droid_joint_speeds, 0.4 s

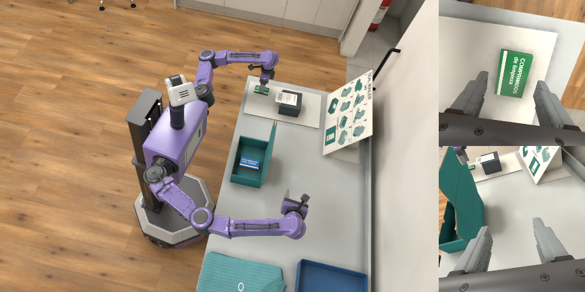R joints 103 29 96 47 0 -105 145, 631 -108 261, -6 86 -51, 100 7 0, 60. L joints 113 115 84 110 -41 -138 55, 297 577 61, 0 0 -100, -13 99 0, 67. Torso joints 664. Base. Camera 485 -834 1630, -14 51 -85, 93 37 7

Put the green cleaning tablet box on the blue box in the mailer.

[0.00, 0.01, 0.00, 0.01, 0.00, 0.00, 0.00, 0.36, 0.13, 0.06, -0.21, 0.02, -0.18, 0.11, -0.09, 0.35, 0.002, 0.000, 0.000, 0.000]
